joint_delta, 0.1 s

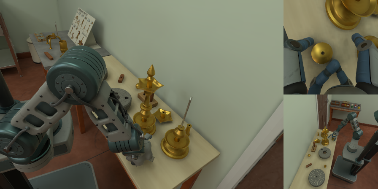R joints 93 -66 34 126 -27 8 30, 425 -189 18, 35 33 -88, 64 -77 -4, 68, tips 0 -73 158, 86 0 159, 0 15 157, 14 0 124. Torso joints 571. Base. Camera 178 -577 698, 38 70 -61, 90 -41 10

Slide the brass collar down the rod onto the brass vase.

R499500502501502499501502t500500500i503500499m500502502r506500490
